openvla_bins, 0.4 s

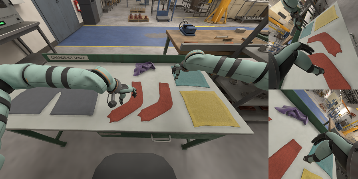R 271 -94 604, 0 64 77, 8 -77 63, 51, tips 13 7 105, 18 71 105, 4 71 105. L -32 49 463, 0 65 76, -81 44 -38, 65, tips 13 -1 105, 18 -78 105, 4 -79 105. Base. Head 0 42. Camera 749, 0 -65 -76

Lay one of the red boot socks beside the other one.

117 134 161 124 132 133 132 128 130 128 128 126 128 128 127 128 165 153 150 128 137 139 118 128 118 128 128 135 128 128 133 128 128 128 128 128 128
